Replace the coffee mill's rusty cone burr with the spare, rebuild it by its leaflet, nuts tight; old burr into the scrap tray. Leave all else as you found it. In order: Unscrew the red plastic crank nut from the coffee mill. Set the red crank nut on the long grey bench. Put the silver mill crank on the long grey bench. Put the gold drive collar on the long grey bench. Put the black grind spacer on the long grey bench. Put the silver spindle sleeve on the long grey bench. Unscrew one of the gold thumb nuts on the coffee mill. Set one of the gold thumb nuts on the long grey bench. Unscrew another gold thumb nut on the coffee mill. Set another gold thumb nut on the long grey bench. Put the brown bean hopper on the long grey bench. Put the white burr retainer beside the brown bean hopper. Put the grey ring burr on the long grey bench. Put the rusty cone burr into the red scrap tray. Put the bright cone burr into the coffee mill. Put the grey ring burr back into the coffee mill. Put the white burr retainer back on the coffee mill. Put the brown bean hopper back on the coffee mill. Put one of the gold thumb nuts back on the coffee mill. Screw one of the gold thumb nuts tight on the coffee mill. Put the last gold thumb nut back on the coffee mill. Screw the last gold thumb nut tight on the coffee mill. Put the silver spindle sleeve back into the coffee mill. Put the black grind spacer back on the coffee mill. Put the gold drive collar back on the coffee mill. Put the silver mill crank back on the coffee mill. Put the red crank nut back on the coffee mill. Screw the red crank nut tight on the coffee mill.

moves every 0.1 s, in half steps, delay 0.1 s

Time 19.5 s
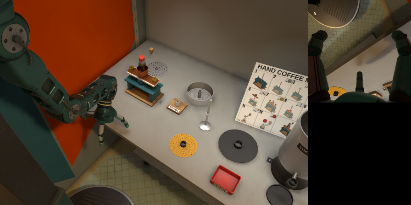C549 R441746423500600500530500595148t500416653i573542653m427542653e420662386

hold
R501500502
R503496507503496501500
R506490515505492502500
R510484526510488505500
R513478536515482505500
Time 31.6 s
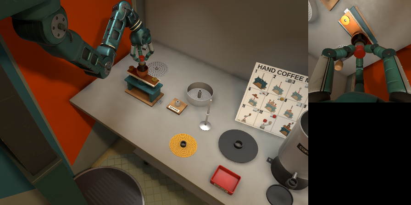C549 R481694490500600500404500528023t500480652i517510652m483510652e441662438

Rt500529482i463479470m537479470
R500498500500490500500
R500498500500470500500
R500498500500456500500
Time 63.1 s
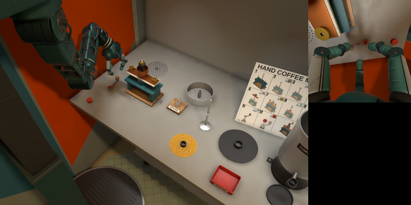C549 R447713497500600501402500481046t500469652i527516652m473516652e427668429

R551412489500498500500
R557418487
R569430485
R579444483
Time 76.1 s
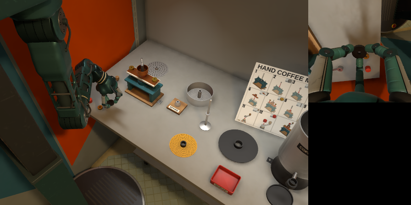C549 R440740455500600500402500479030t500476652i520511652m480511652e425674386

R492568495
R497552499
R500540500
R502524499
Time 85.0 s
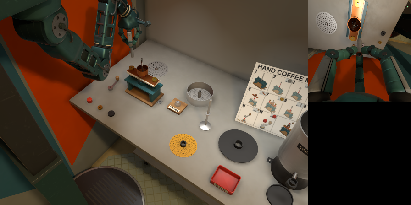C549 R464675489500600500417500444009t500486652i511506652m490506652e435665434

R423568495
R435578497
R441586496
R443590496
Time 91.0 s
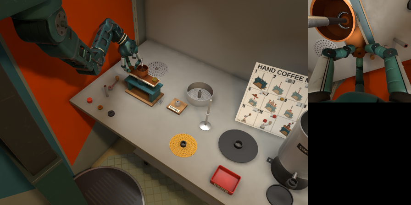C549 R466719502509599494401509507025t500480653i518511653m482511653e432661441

Rt500508497i493496497m507496497
Rt500521491i479488487m521488487
Rt500530483i467481474m532481474
Rt500532481i465479471m535480471
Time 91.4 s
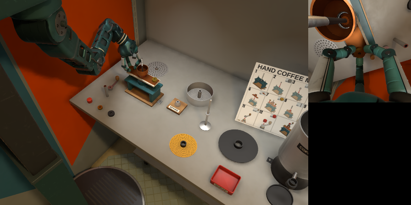C549 R466719502508599494401509507020t500482652i516509652m484509652e432661441

R497500499500496500500
R498498501498480501500t500530481i466480472
R498498501497462503500i466480472
R500498500497454503500i466480472
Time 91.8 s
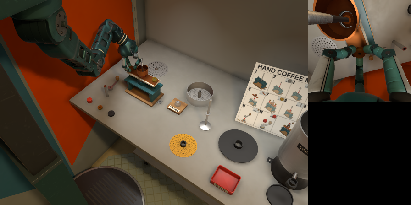C549 R466719502508599494401508492019t500482652i516509652m485509651e432663439

R500498500497452503500
R497498499497452503500
R498498501497452503500
R500500500495452504500
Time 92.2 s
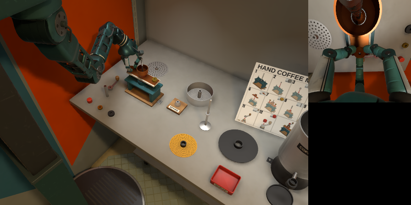C549 R466719502508599494410505457019t500482652i516509652m485509651e432666433

R499498498494452502500
R497498499496454501500
R498500501497456503500
R499498498499472503500
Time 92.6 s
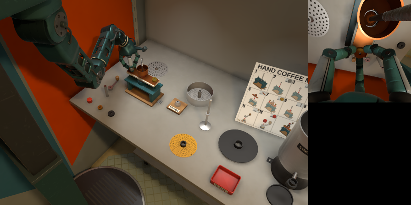C549 R466720502509599494430502428019t500483651i516509652m485509651e433668429

R499498498
hold
hold
Rt500529482i465479471
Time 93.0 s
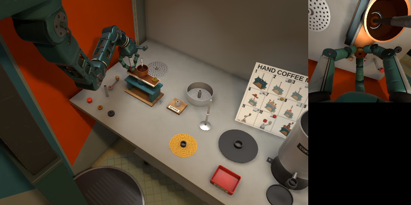C549 R466719502509599494433502426019t500483651i516509652m484509651e433668428

Rt500523488i472483480m527484481
Rt500508497i490494495m510494495
Rt500499500i501500500m500500501
Rm499500500
Rt500499499i501501499m499501499
Rt500499499i501501499m499501499
Rt500497499i503502499m497502499
Rt500497500
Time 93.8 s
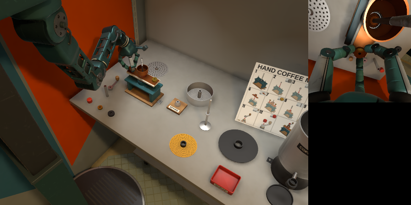C549 R466719501509599494433501426027t500478651i519511651m481511651e433668428

Ri502501500m498501500
Rt500498501i501501501m498501501
R501500502500504500500
R500500500502524499500t500498501
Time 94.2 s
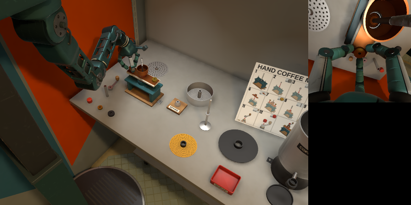C549 R466719502509599494432501427033t500476652i522512652m479512652e433668428

R500500500503546497500i501500500
R500500500505558496500
R497500503505556496500
R488498524501534497500
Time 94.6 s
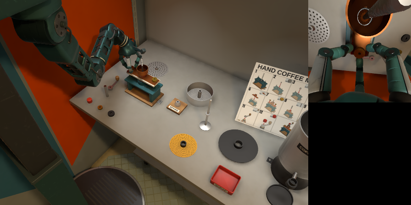C549 R465719502508599494410505457034t500474653i522513652m479512652e432666433

R480498537500512500500
R498498522500502500500
R523498498
R539498496i494497499
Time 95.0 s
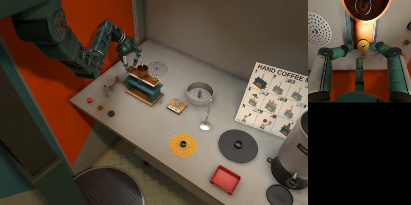C549 R464719505508599493407505463038t500474653i528516654m479512652e432663438

R547500500i492496499
R539500490i490494498
R522500474i490494497
R494500468i497498499
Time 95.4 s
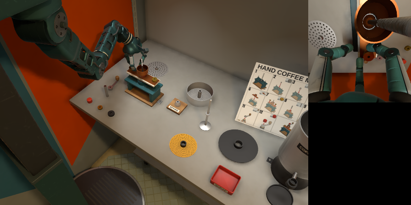C549 R472719503508599494407505463032t500474653i520511652m479512652e435664436

R472498472i502501500m499501500
R469502463
R479502456m505497499
R475502473m507496499
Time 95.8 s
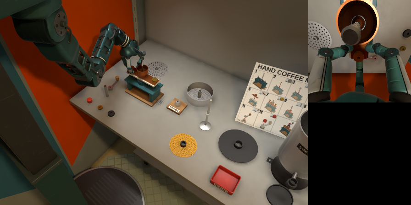C549 R467719497508599494407506463038t500474653i521512652m472516654e432668429

R468502495m508495498
R477502519m507496498
R489502534m501499499
R482500543m498501500
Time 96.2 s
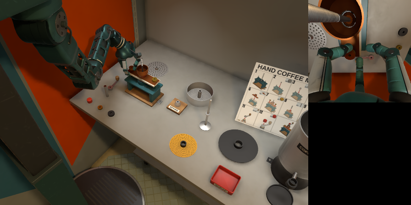C549 R463719498509599493407506463036t500470654i522513652m480512652e430667431

R473500542t500505498
R487500539t500509497
R512500532t500510497
R529498510t500503499
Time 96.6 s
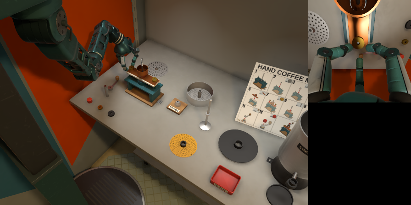C549 R461719507509599493407505462034t500476652i522513652m478513652e431663438

R537498490t500499500
R546498491t500498501
R551498500
R540500492i493496498
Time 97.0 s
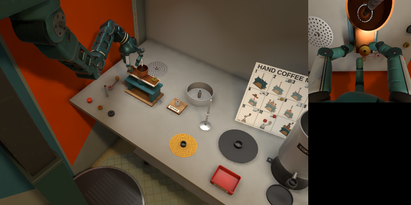C549 R469719505508599493407505463038t500475652i527516654m478513652e434663438

R521500475i493496498
R493500469i498499499
R472498472
R469502463i501501501m502499500
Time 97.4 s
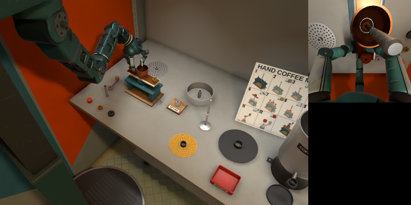C549 R470719501508600495407506463038t500475652i521512652m473516653e433666433

R478502457m506497499
R475502473m508495498
R467500497m509495498
R477500519m508496498
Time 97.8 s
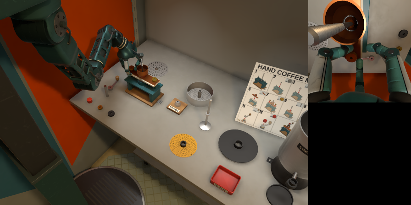C549 R463719496508599494407506463035t500474652i522513653m478513653e430668428

R489500534m501499500
R482500543m498501500
R473502542
R487502539t500508497
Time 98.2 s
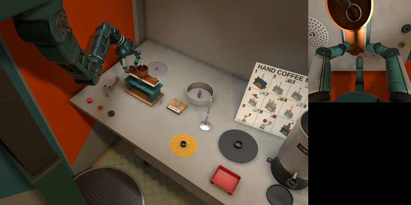C549 R461719503509599494407506463038t500468654i522513653m479512652e430665434

R510500533t500509497
R529496510t500503499
R537498490t500500501
R546498491t500498501
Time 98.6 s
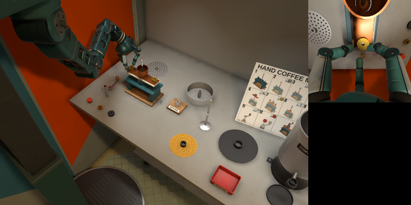C549 R464719505508599493407505462037t500476652i526515654m478513652e432663438

R549498501i495497498
R538500492i493496497
R521500475i493496497
R494500468i498499499
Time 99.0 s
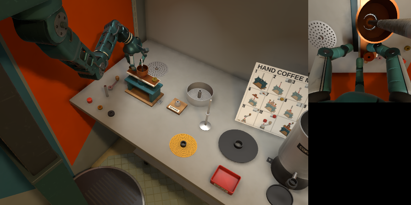C549 R472719503508599494407505462034t500474653i522512652m478513652e435664436

R472498472
R469502463i501501501
R478502457
R474502471m508496498
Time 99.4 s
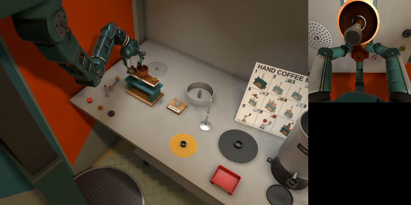C549 R467719497508599494407506463039t500474653i522513652m472516654e432668429

R468502495m508495498
R476500522m503498499
R488500537m499500500
R482500543
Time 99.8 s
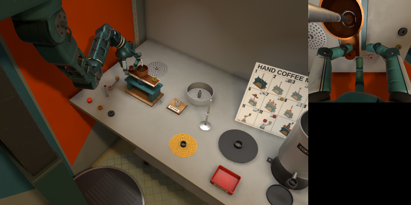C549 R463719498509599493407506463037t500469654i522513652m479512652e430667431

R474502540t500506498
R488500537t500509497
R512498532t500510497
R529498510t500503499
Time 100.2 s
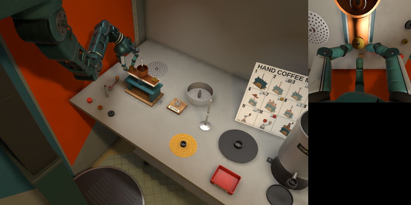C549 R461719507509599493408505462034t500476651i522513652m478513652e431663438

R537500490t500499501
R546498491
R549498501t500498501
R538500492i493496498
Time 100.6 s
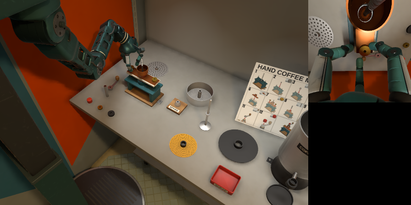C549 R469718505508599493407505463038t500475652i527516654m478513652e434663438

R521500475i493496498
R494500468i498499499
R472498472
R469502463
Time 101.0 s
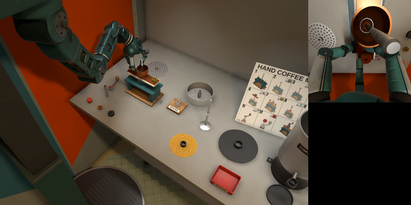C549 R470718501508600495407506463038t500474653i521512652m473516654e433666433

R478502457m505497499
R474502471m508495498
R468502495i501500501m509495498
R476500522m503498499
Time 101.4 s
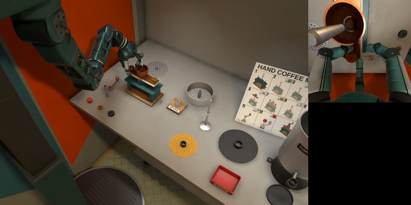C549 R464718495508599494408506462034t500474653i522513652m479512652e430668428

R488500537m499500500
R482500543
R473502542t500505498
R488500537t500509497
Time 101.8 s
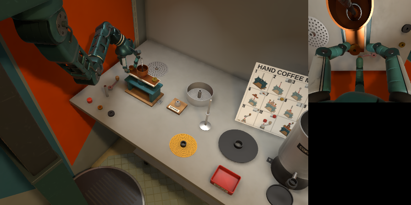C549 R461719503509599494407506463039t500468654i522513653m478513652e430665435

R509498531t500509497
R516498520t500502499
Rt500499501
Rt500498501
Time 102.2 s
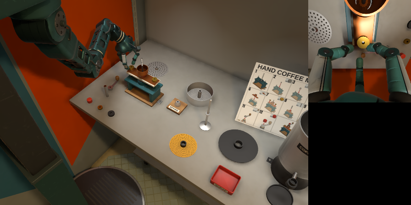C549 R462718507508599493407505462035t500475652i523514653m478513652e431663439

Ri499499499
R506500498
R518500491i498499499
R533500485i498499499
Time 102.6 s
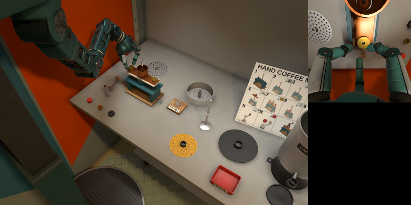C549 R462719507508599494407505463036t500474652i524514653m478513652e431663438

R546498491
R549498501i494497498
R537500490i492495497
R519500476i492495497
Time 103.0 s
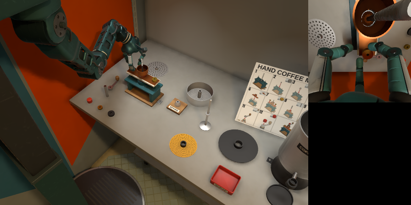C549 R471718504508599494407505463035t500474652i523513652m478513652e434663437

R493500469i498499500
R472498472i501501501
R471502464
R479502456i502501501m505497499
